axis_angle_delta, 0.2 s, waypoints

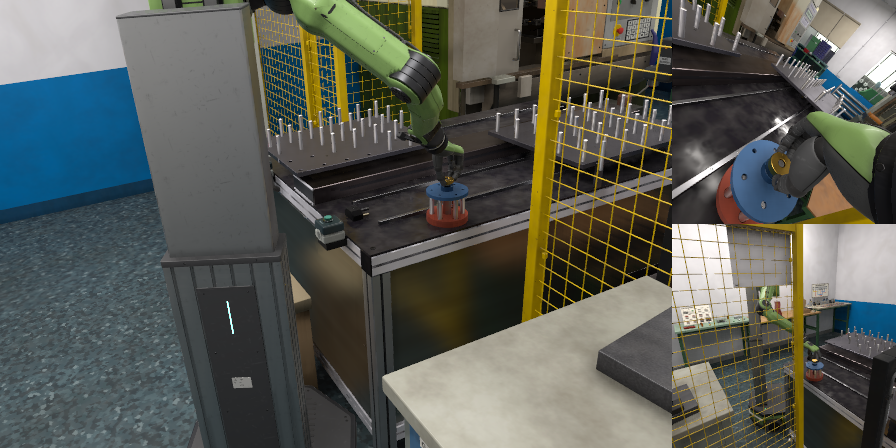R 304 -553 129, 6 -7 -100, 72 -68 10, 28, tips 14 26 124, 24 69 125, 6 69 124, -10 40 60. Base. Camera -1259 -328 747, 90 6 -43, 3 -100 -7

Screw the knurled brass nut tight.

position: 0.1 0.0 -0.1; rotation: 0.06 0.02 -1.00 26.5; gripper: 1.2; thumb: 0.4 2.9 -1.1; index: -0.2 -1.5 -0.5; middle: -0.1 -1.3 -0.5; ring: 0.0 0.1 -0.2
base: 0.0 0.0 0.0
